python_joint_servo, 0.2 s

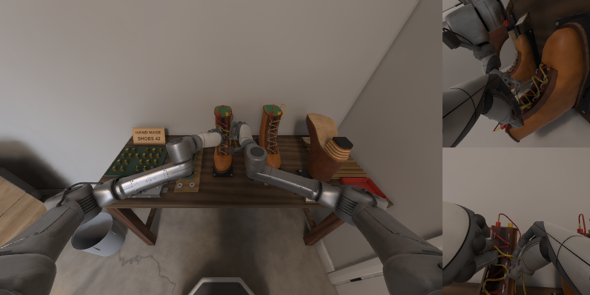R joints 42 37 -61 100 -35 -51 122, 732 -47 179, 69 47 -55, 70 -26 66, 0, tips 18 39 122, 21 54 123, 7 48 71, -11 46 63. L joints 43 40 -58 109 -5 -29 -20, 711 25 193, 98 -8 -21, 9 100 1, 0, tips 18 -44 124, 19 -58 125, 7 -48 69, -11 -46 61. Torso joints 665. Base. Head 0 42. Camera 140 0 610, 74 0 -67, 0 -100 0
right.servo_j([0.740, 0.649, -1.065, 1.749, -0.605, -0.891, 2.129])
right.gripper.move(0.000)
right.move_thumb(0.018, 0.039, 0.122)
right.move_index(0.021, 0.054, 0.123)
right.move_middle(0.007, 0.048, 0.071)
right.move_ring(-0.011, 0.046, 0.063)
left.servo_j([0.744, 0.695, -1.005, 1.902, -0.085, -0.499, -0.351])
left.gripper.move(0.000)
left.move_thumb(0.018, -0.044, 0.124)
left.move_index(0.019, -0.058, 0.125)
left.move_middle(0.007, -0.048, 0.069)
left.move_ring(-0.011, -0.046, 0.061)
torso.move(0.665)
base.move(0.000, 0.000, 0.000)
head.move(0.000, 0.732)

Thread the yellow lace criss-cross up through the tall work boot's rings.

right.servo_j([0.826, 0.737, -1.135, 1.754, -0.529, -0.797, 2.002])
right.move_thumb(0.019, 0.044, 0.121)
right.move_index(0.021, 0.049, 0.120)
right.move_middle(0.007, 0.049, 0.068)
right.move_ring(-0.011, 0.047, 0.061)
left.servo_j([0.743, 0.694, -1.004, 1.902, -0.086, -0.499, -0.351])
left.move_thumb(0.019, -0.052, 0.120)
left.move_index(0.021, -0.050, 0.121)
